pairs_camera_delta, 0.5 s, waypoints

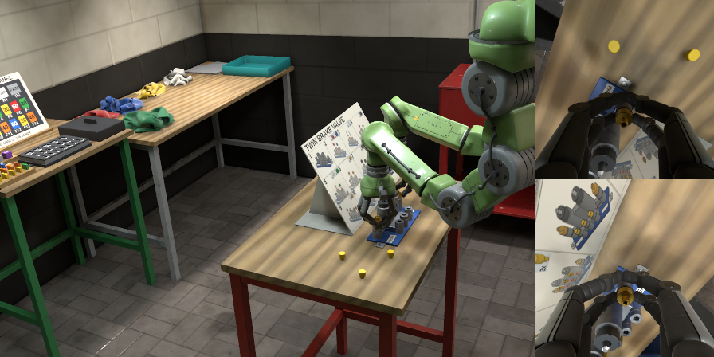R 395 37 1823, 9 91 41, 100 -8 -5, 0, tips 18 -8 143, 18 3 140, -18 18 146, -18 -17 146. L 307 122 1654, 8 91 41, -100 8 4, 0, tips 18 6 143, 18 -4 141, -18 -18 146, -18 17 146. Base. Camera 882, -9 -91 -41

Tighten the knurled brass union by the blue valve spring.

R: position x=+16 y=+3 z=-11 rotation rx=+6.0 ry=+62.3 rz=+28.3 thumb thumb_x=+0 thumb_y=-2 thumb_z=+0 index index_x=+0 index_y=+2 index_z=+1 middle middle_x=+0 middle_y=-15 middle_z=-6 ring ring_x=+0 ring_y=+15 ring_z=-6 | L: position x=-16 y=-4 z=+10 rotation rx=+6.0 ry=+62.1 rz=+28.1 grip=+13 thumb thumb_x=+0 thumb_y=+9 thumb_z=+3 index index_x=+0 index_y=-11 index_z=+4 middle middle_x=+0 middle_y=+5 middle_z=-1 ring ring_x=+0 ring_y=-3 ring_z=-1 | base forward=+0 left=+0 turn_left=+0.0
